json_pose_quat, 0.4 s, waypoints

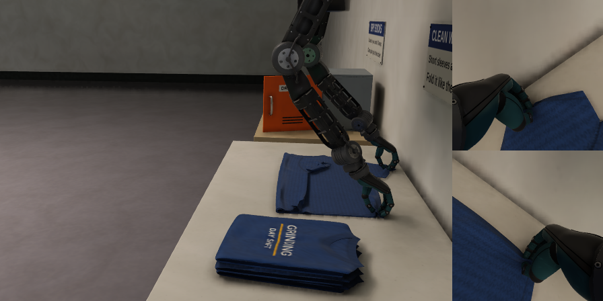R 188 -235 814, 0 0 -100, 100 1 0, 9, tips 16 41 120, 21 62 123, 4 67 124, -12 68 122. L 301 237 814, 1 0 -100, -100 1 -1, 5, tips 17 -44 118, 21 -60 122, 4 -67 123, -12 -68 122. Base. Camera -81 -1693 1419, -14 95 -27, 99 15 0
{"right": {"position": [0.188, -0.235, 0.814], "rotation": [0.001, 0.705, 0.709, 0.000], "gripper": 0.009, "thumb": [0.016, 0.041, 0.120], "index": [0.021, 0.062, 0.123], "middle": [0.004, 0.067, 0.124], "ring": [-0.012, 0.068, 0.122]}, "left": {"position": [0.301, 0.237, 0.814], "rotation": [0.003, -0.703, 0.711, -0.005], "gripper": 0.005, "thumb": [0.017, -0.044, 0.118], "index": [0.021, -0.060, 0.122], "middle": [0.004, -0.067, 0.123], "ring": [-0.012, -0.068, 0.122]}, "base": [0.000, 0.000, 0.000]}

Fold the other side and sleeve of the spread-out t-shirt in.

{"right": {"position": [0.183, -0.235, 0.812], "rotation": [0.000, 0.704, 0.710, 0.000], "gripper": 0.000, "thumb": [0.017, 0.050, 0.118], "index": [0.021, 0.055, 0.122], "middle": [0.004, 0.060, 0.123], "ring": [-0.012, 0.061, 0.122]}, "left": {"position": [0.296, 0.237, 0.811], "gripper": 0.000, "thumb": [0.017, -0.049, 0.118], "index": [0.021, -0.053, 0.121], "middle": [0.004, -0.059, 0.123], "ring": [-0.012, -0.060, 0.122]}}
